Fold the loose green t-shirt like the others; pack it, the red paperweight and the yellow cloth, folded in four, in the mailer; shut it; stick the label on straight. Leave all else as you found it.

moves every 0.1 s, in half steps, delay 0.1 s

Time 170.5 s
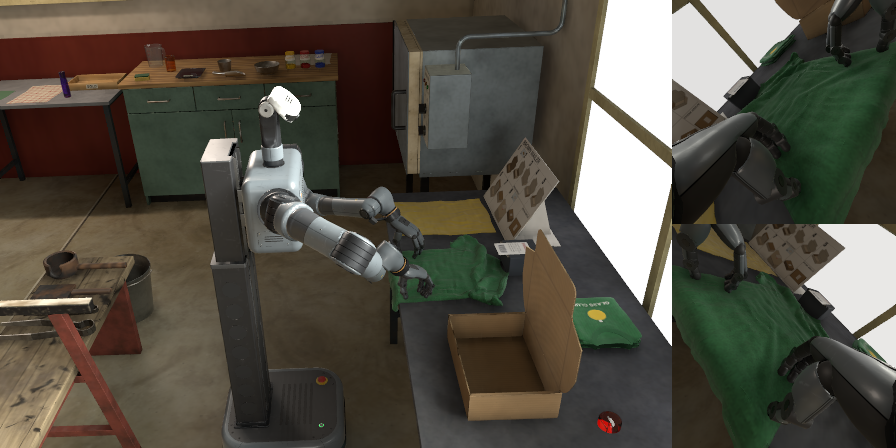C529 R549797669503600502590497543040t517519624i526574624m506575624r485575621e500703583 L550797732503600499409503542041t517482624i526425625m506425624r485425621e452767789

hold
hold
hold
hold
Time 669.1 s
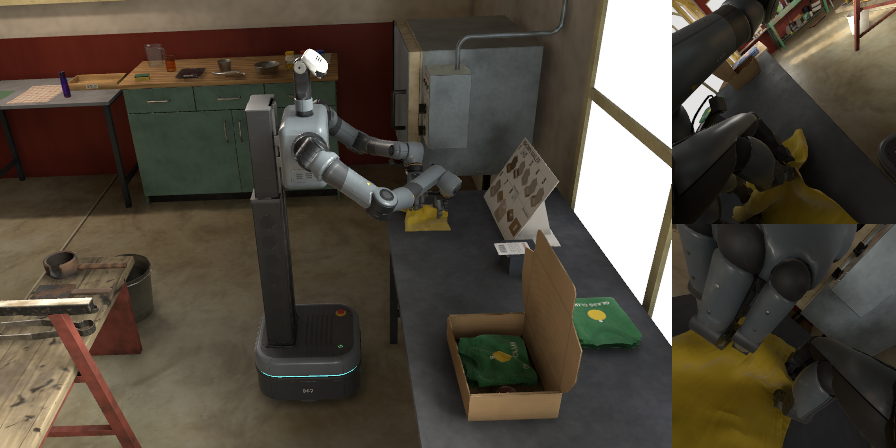C529 R589798804501600503497497600007t518534621i524557623m506559623r487555621e526740720 L562786800499600499494501600000t516465624i524449625m506449625r487452621e513753896

Rt499493502r500498500
Rt499493502
Rt499493502i500501501m500499501
R500510496t499492502
Rr500499500
R500510496t500494502i500500501r500498500
hold
Rm500499500
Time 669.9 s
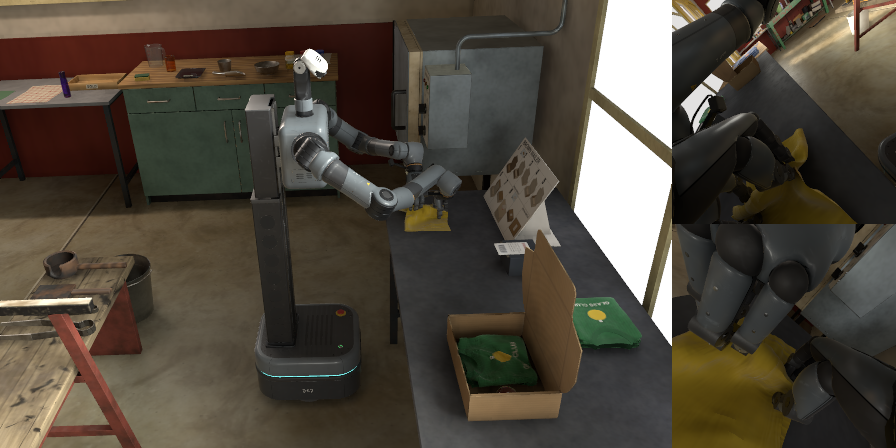C529 R589798804501600503497497600009t517532622i524557624m506558624r487553621e526740720 L562786800499600499494501600000t516465624i524449625m506449625r487452621e513753896

Rt500496501i500499500m500498500r500499500
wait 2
Rt500497501r500499500
R500510496t500505499i500495498m500497499
Rt502517495i499489495m500494497
Rt503527489i499483492m500491496
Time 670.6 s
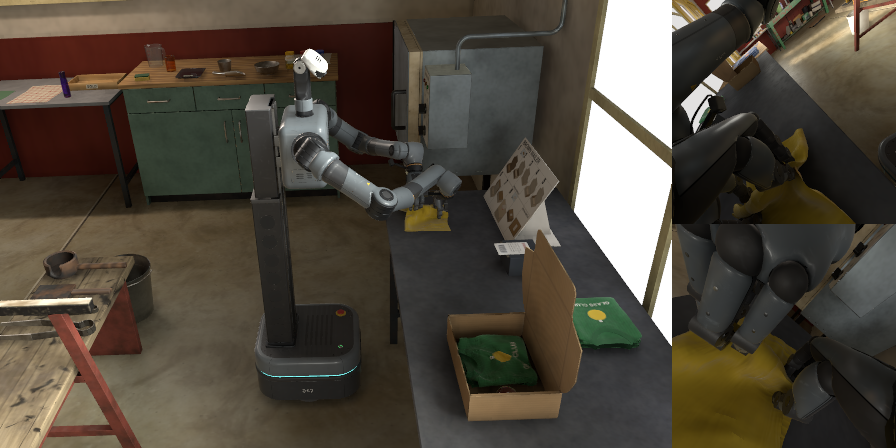C529 R589798804501600503497497600004t517534622i524553624m506555624r487551621e526740720 L562786800499600499494501600000t516465624i524449625m506449625r487452621e513753896

Rt503526489m500492497
Ri499484493m500492497r500499499
Rt504525489i499483493m500491497r500498499
Rt504526488m500490496r500497500
Rt504527488i499482492m500490496
R499508497t504528488m500489496
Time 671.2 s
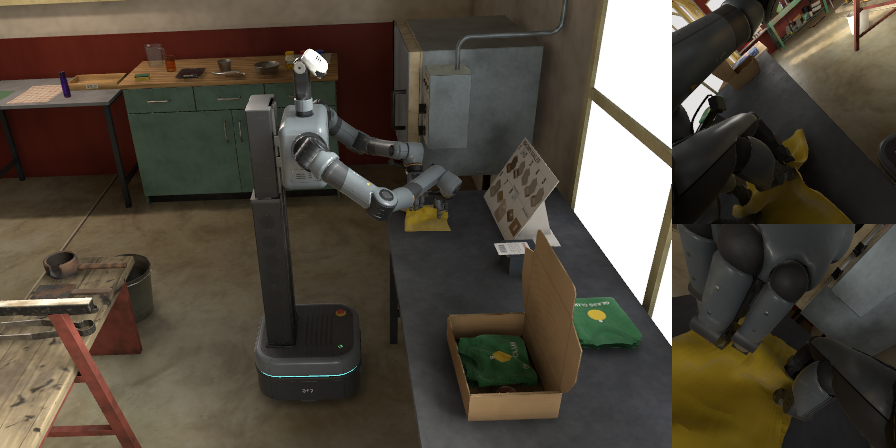C529 R589798804500600503497497600000t517536622i524552624m506553624r487550621e526740720 L562786800499600499494501600000t516465624i524449625m506449625r487452621e513753896

Ri498482492
Rt504529487i498481491m500489495
Rm500489495
Rt504530487i498480491
hold
Rm500488495
R501508498t504531486i498480491
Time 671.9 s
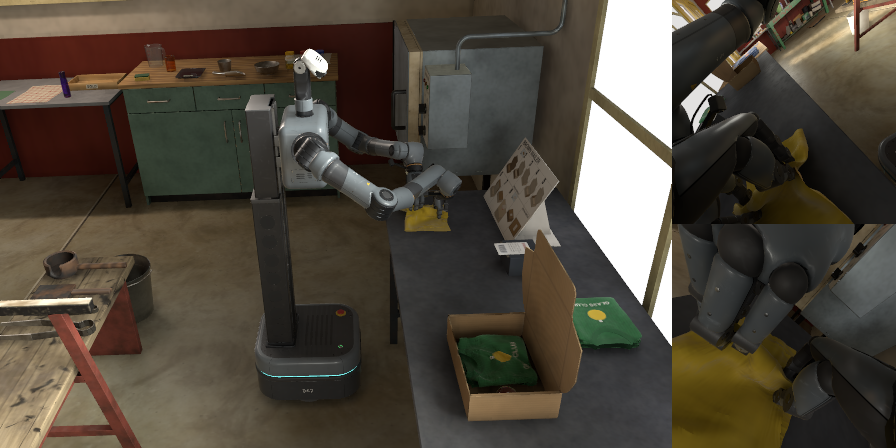C529 R589797804501600503497497600000t517535623i524551625m506553625r487549622e526740719 L562786800499600499494501600000t516465624i524449625m506449625r487452621e513753896

Rt504532485
Ri498479490m500488494
Rm500488494
Rt504533485
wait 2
R499504497 L502498501
R499500497 L502496501
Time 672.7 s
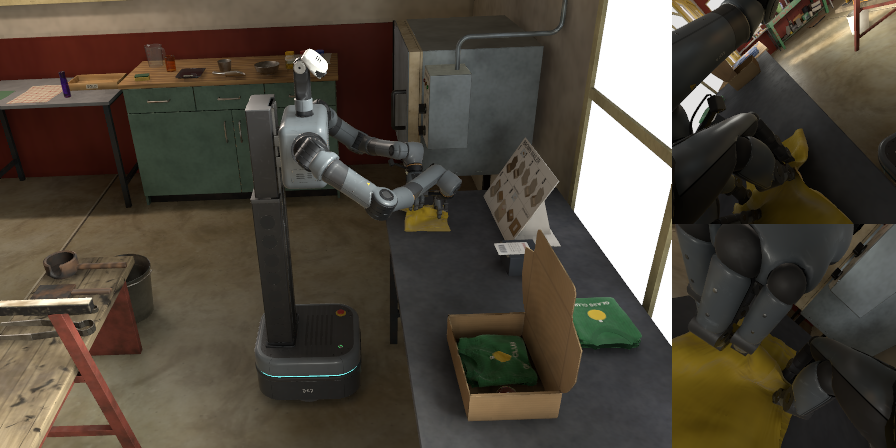C529 R589797804500600503497497600000t517535623i524550625m506552625r487548622e526740720 L562785800499600499494501600000t516465624i524449625m506449625r487452621e513753896

R501494498 L500492500
R501486498 L500490500499500497500
R501480498m500488494 L500490500
R500478500 L500490500
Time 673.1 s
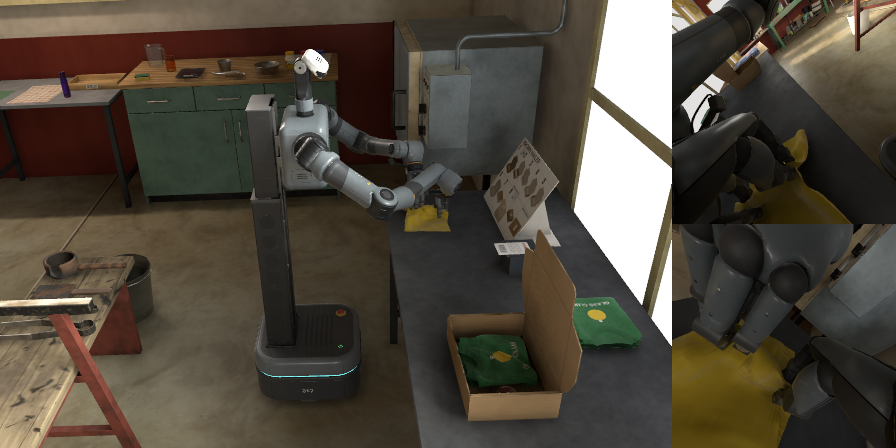C529 R589795803500600503497497600000t517535623i524550625m506552625r487548622e526739719 L563784800500600498494502600000t516465624i524449625m506449625r487452621e513752896

R500478500 L500490500
R500480500 L500490500
R500480500499500502500 L500490500
R500480500 L500490500
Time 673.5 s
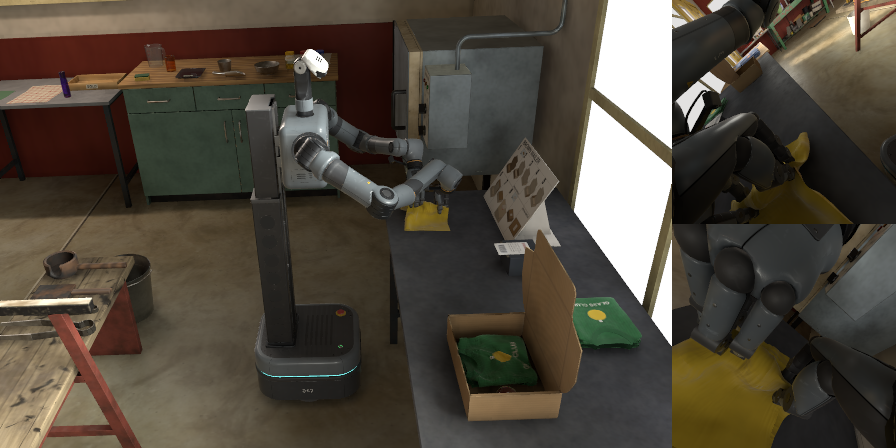C529 R589790804500600503497497600000t517534623i524550625m506551625r487548621e527737718 L563781800500600498494502600000t516465624i524449625m506449625r487452621e513752896

R501480498 L500490500
R501482498 L500490500
R500484500 L500490500
R500488500 L500492500
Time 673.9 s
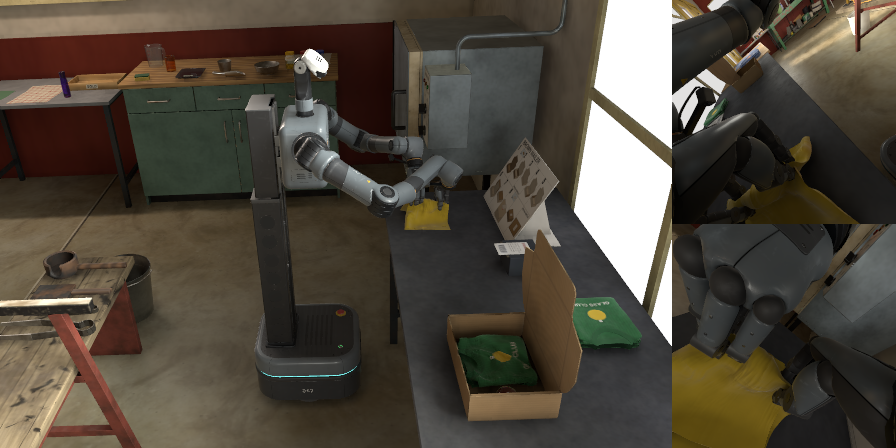C529 R589787803499600502497498600000t517534623i524550625m506551625r487548621e527736718 L563779800500600498494502600000t516465624i524449625m506449625r487452621e514751896

hold
hold
hold
R500494500 L500494500
R498486499 L500488500
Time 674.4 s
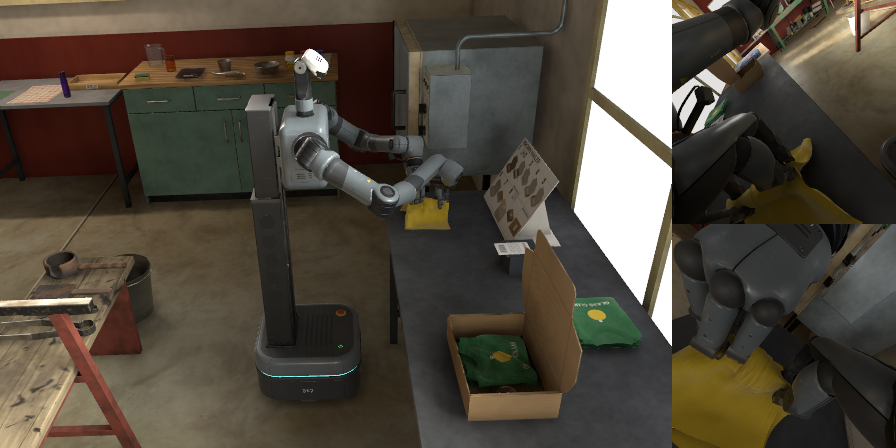C529 R589786803499600502497498600000t517534623i524550625m506551625r487548621e527735717 L563779800500600498494502600000t516465624i524449625m506449625r487452621e514751896

R498476499498502499500 L499480502500502500500
R500470500 L497474501
R501468498 L497470501500502500500
R501470498 L499470502
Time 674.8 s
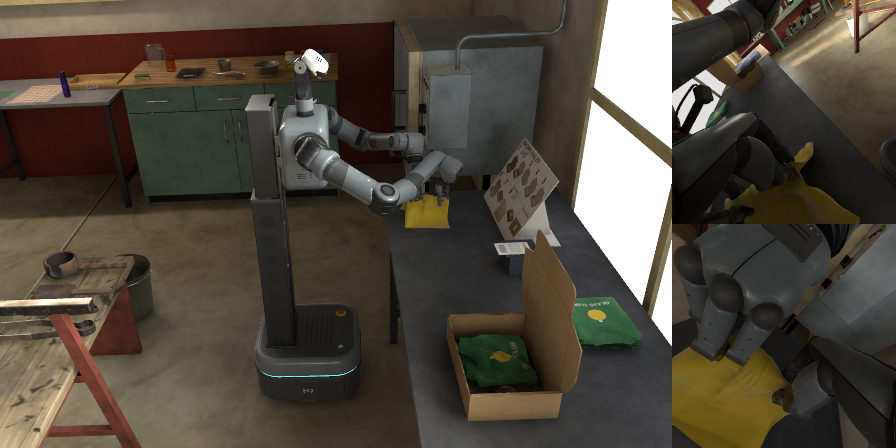C529 R589781803500600502498498600000t517534623i524550625m506551625r487548621e528734717 L563775800500600498495502600000t516465624i524449625m506449625r487452621e515749896

R501468498 L501470503500502500500
R501468498 L499470502
R499468497 L499470502500502500500
R498470499 L499470502
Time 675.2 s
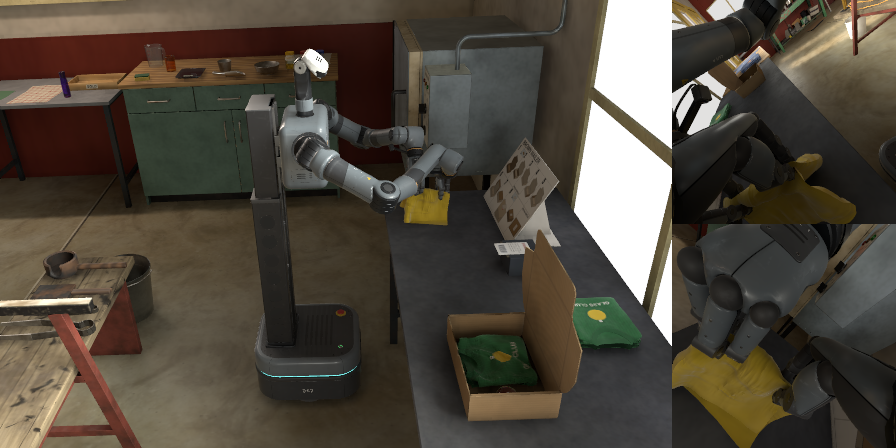C529 R590775803500600502499498600000t517534623i524550625m506551625r487548621e529731716 L563768801500600498496502600000t516465624i524449625m506449625r487452621e517747896

R501468498 L499470502502502501500
R501468498 L499470502
R501468498500502500500 L499470502500502500500
R499470497 L499472502
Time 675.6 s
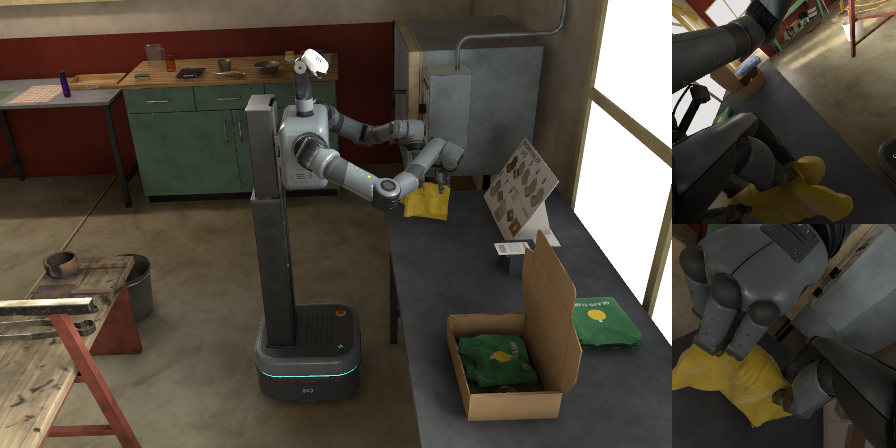C529 R590768802500600502499498600000t517534623i524550625m506551625r487548621e529729715 L562762801500600498497502600000t516465624i524449625m506449625r487452621e520745896

R498476499e504482495 L499476502500502500500
R500482500e503486497 L500482500500502500500
L498492499
hold
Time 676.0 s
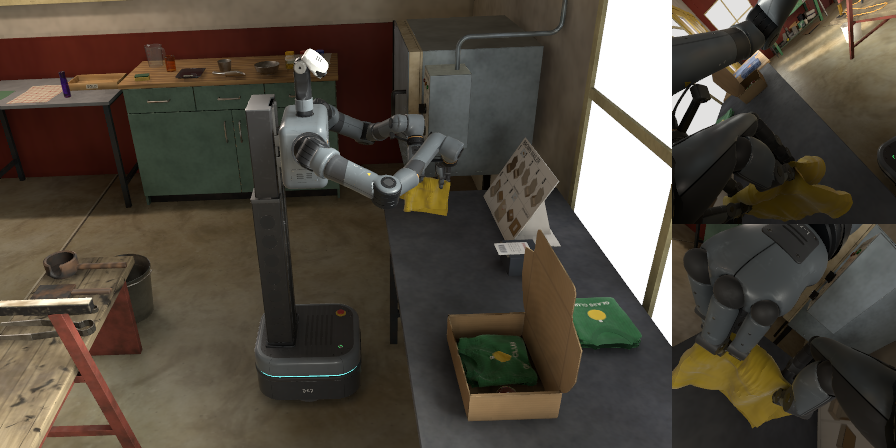C529 R590763802500600502500498600000t517534623i524550625m506551625r487548621e530726714 L562757801500600498499502600000t516465624i524449625m506449625r487452621e521743896

R500500500 L500500500
hold
hold
hold
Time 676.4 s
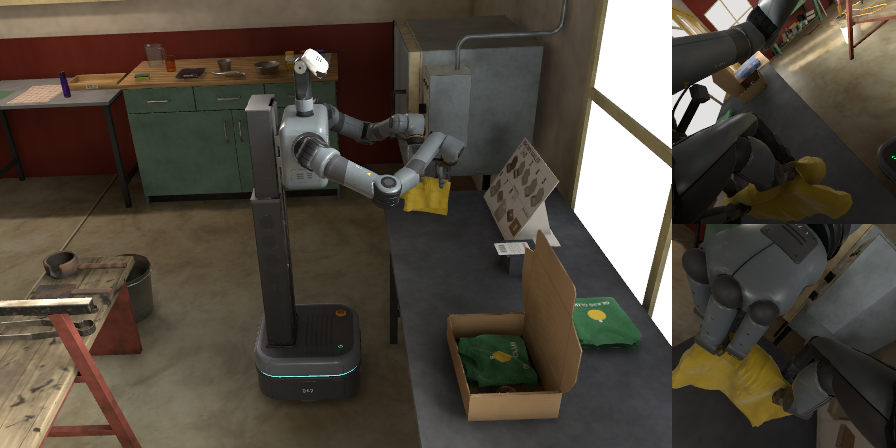C529 R590762802500600502500498600000t517534623i524550625m506551625r487548621e530726714 L562757801500600498499502600000t516465624i524449625m506449625r487452621e521743896

hold
hold
hold
hold
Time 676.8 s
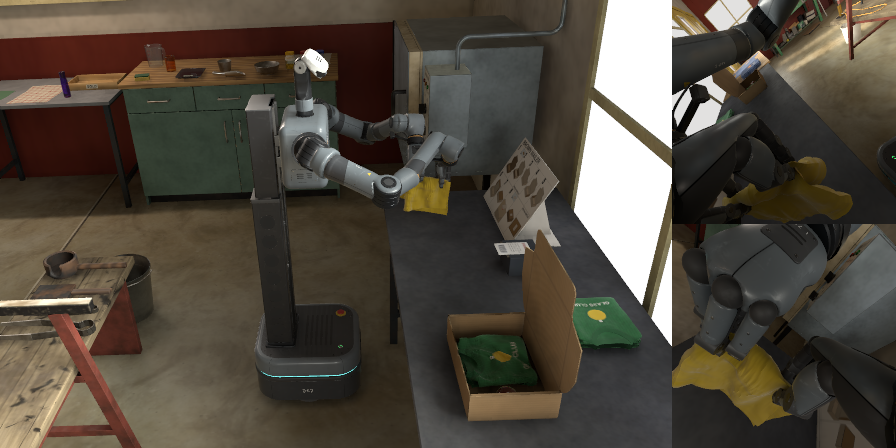C529 R590762802500600502500498600000t517534623i524550625m506551625r487548621e530726714 L562757801500600498499502600000t516465624i524449625m506449625r487452621e521743896

hold
hold
hold
hold
hold
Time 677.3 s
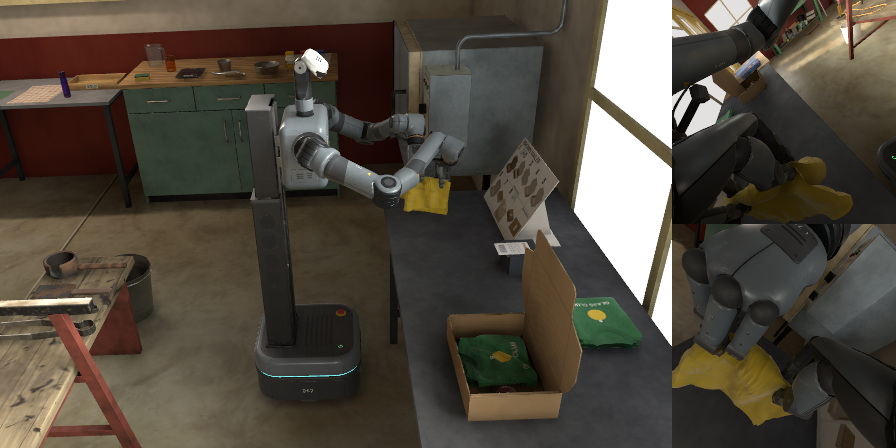C529 R590762802500600502500498600000t517534623i524550625m506551625r487548621e530726714 L562757801500600498499502600000t516465624i524449625m506449625r487452621e521743896

hold
R497490501 L497492503
R492480503 L491482505
R489468506 L485470509500502500500
R483462508498502499500 L482462512
R483460508 L482460512500502500500
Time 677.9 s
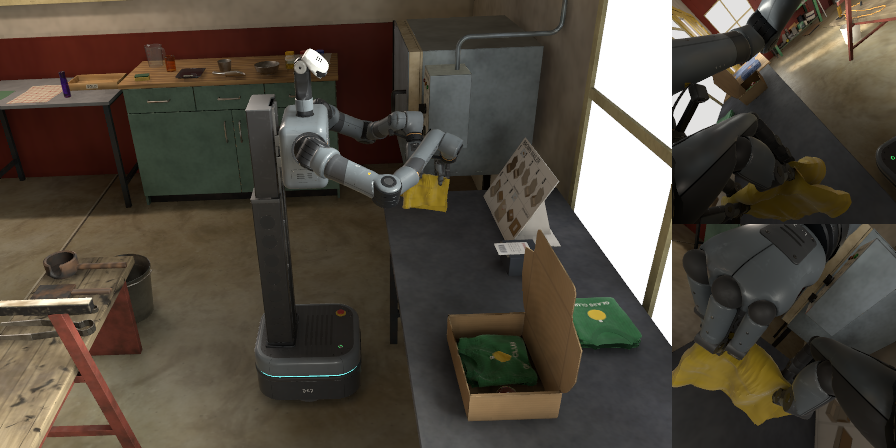C529 R588757803500600502500498600000t517534623i524550625m506551625r487548621e530724714 L560752803500600498500502600000t516465624i524449625m506449625r487452621e522741897

R483460510 L482460512500502500500
R483460510 L480462511
R478462510 L477464512
R474464510 L473466512
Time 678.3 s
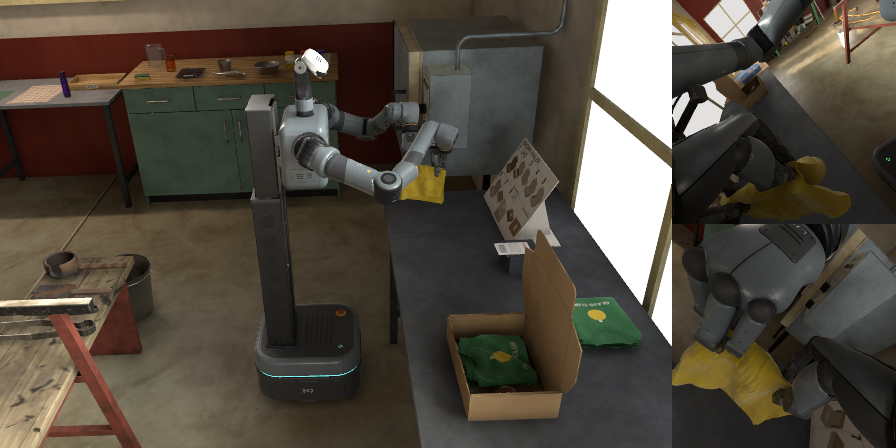C529 R585750805500600501501499600000t517534623i524550625m506551625r487548621e531722713 L557745805500600498501502600000t516465624i524449625m506449625r487452621e522739899

R471468511 L470468513
R470470513 L468468512
R471470511 L470470513
R476476509 L475476511
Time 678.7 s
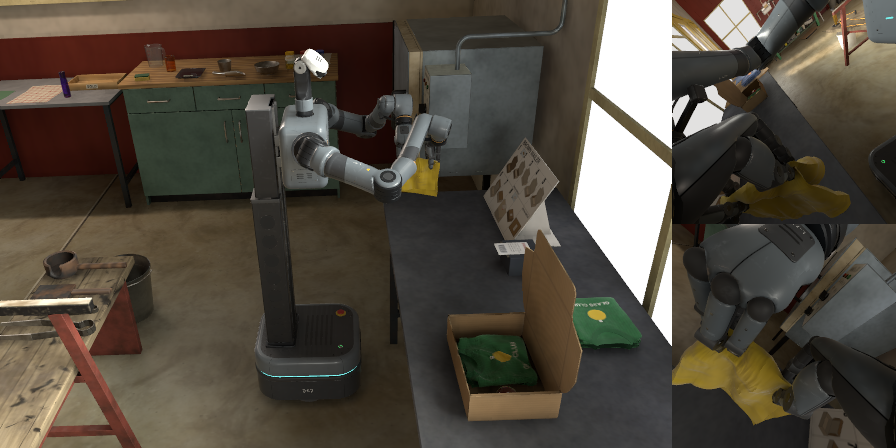C529 R579743807500600501501499600000t517534623i524550625m506551625r487548621e531719712 L550737807501600498501502600000t516465624i524449625m506449625r487452621e522737901

R482484507 L482484507
hold
R498496499 L497498501
hold
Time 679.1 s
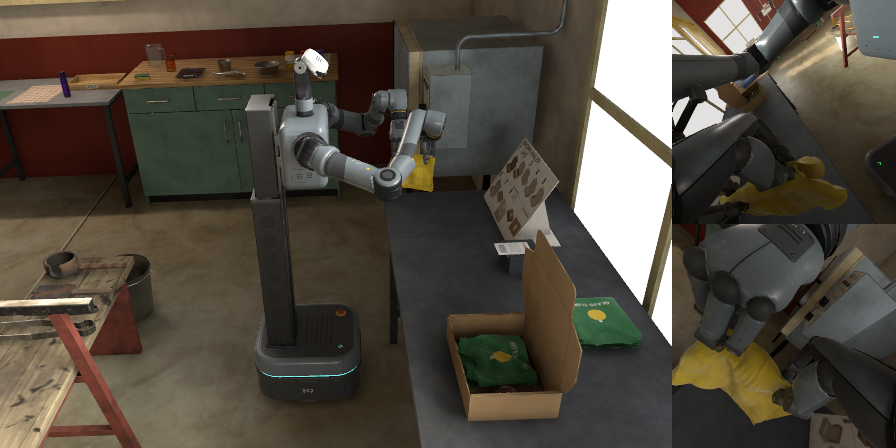C529 R575739809500600501501499600000t517534623i524550625m506551625r487548621e531718712 L546734809500600498501502600000t516465624i524449625m506449625r487452621e521736902

R500500500
hold
hold
hold
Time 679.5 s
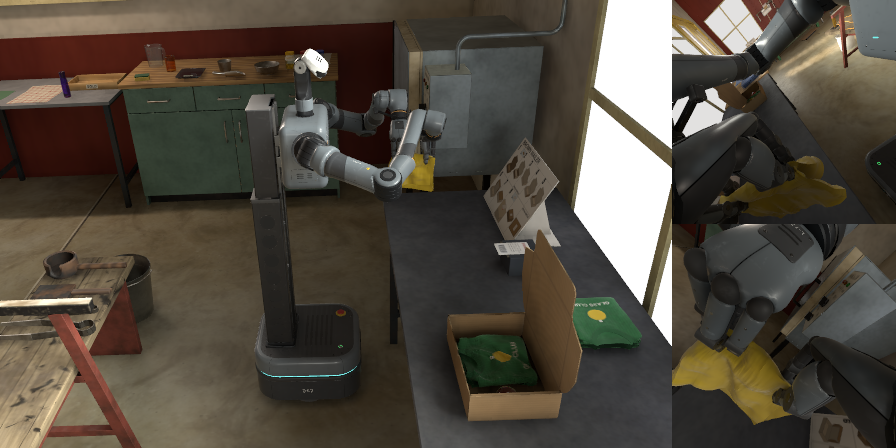C529 R575739809500600501501499600000t517534623i524550625m506551625r487548621e531718712 L546734809500600498501502600000t516465624i524449625m506449625r487452621e521736902

hold
hold
hold
hold
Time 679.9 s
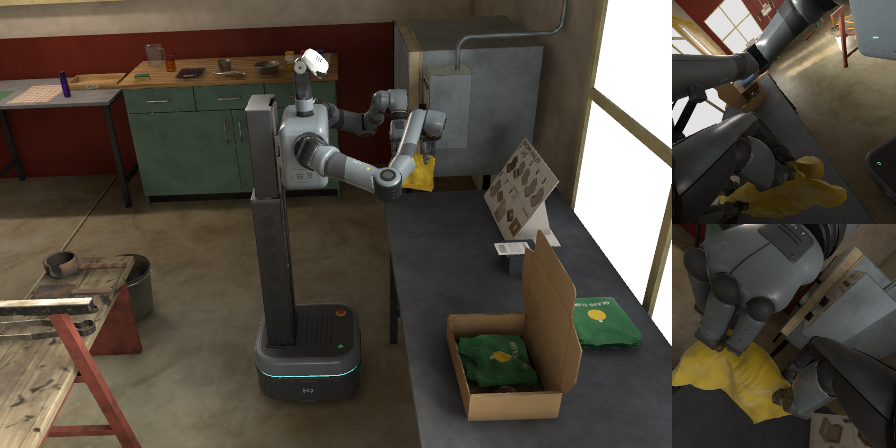C529 R575739809500600501501499600000t517534623i524550625m506551625r487548621e531718712 L546734809500600498501502600000t516465624i524449625m506449625r487452621e521736902

hold
hold
hold
hold
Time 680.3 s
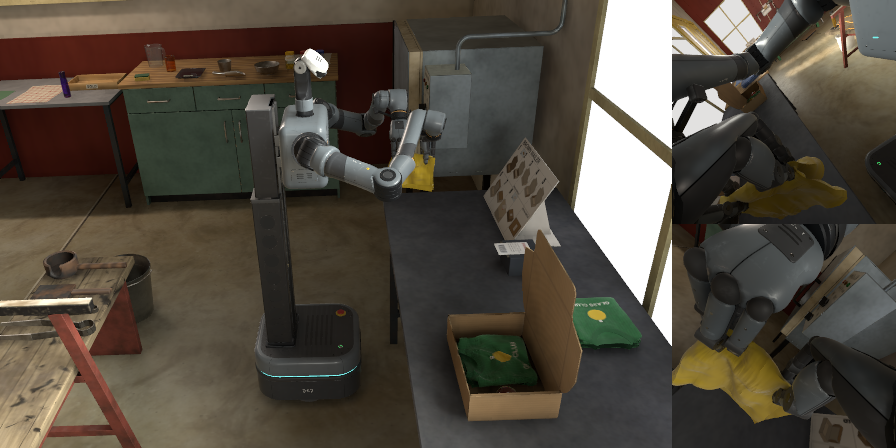C529 R575739809500600501501499600000t517534623i524550625m506551625r487548621e531718712 L546734809500600498501502600000t516465624i524449625m506449625r487452621e521736902

hold
hold
hold
hold
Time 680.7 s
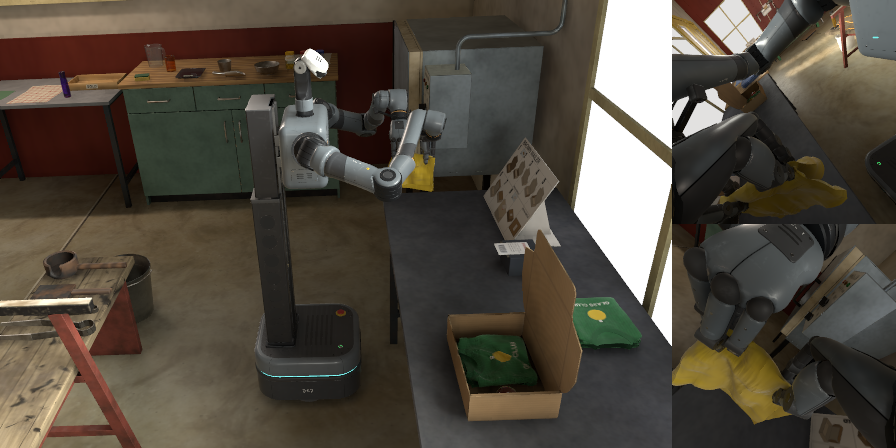C529 R575739809500600501501499600000t517534623i524550625m506551625r487548621e531718712 L546734809500600498501502600000t516465624i524449625m506449625r487452621e521736902

B500500497
B500500491
B500500483
B500500476
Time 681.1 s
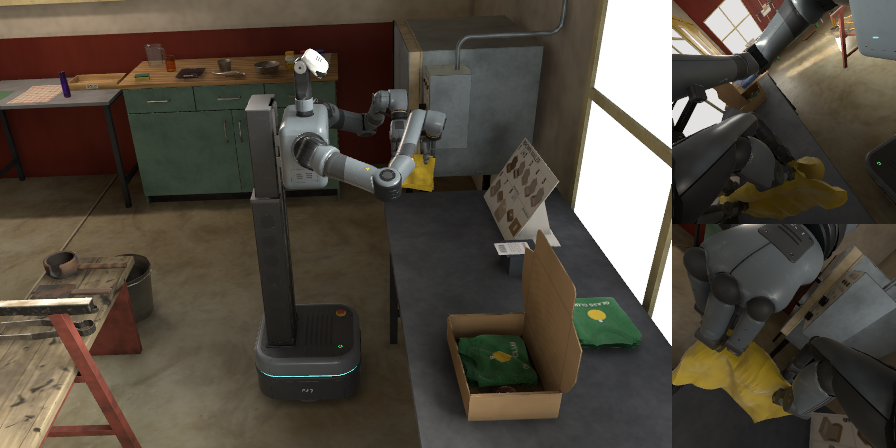C529 R575739808500600501502499600000t517534623i524550625m506551625r487548621e530718711 L546734808500600498502502600000t516465624i524449625m506449625r487452621e522736902

B500500469
L499500497 B500500463
R501500498 L499500497500502500500 B500500457
B500500451
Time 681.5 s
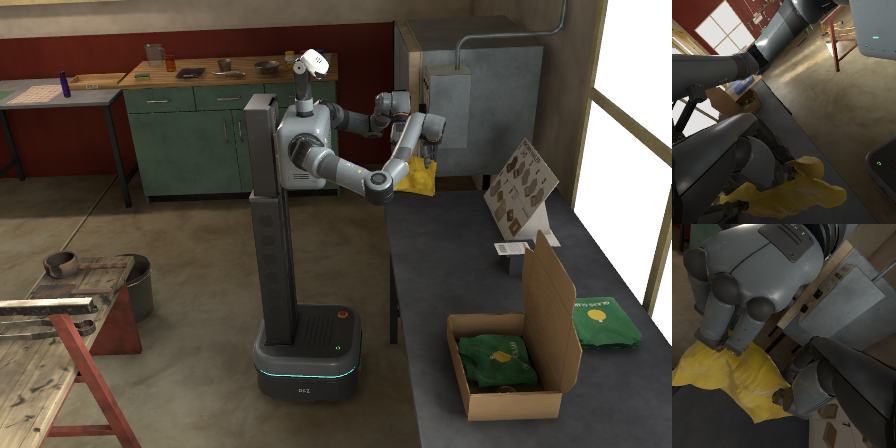C529 R575739797500600501510499599000t517534623i524550625m506551625r487548621e522718705 L546734800500600498510502599000t516465624i524449625m506449625r487452621e530736895

R499500497 B500500446
B500500441
R499498497 B500500436
B500500430
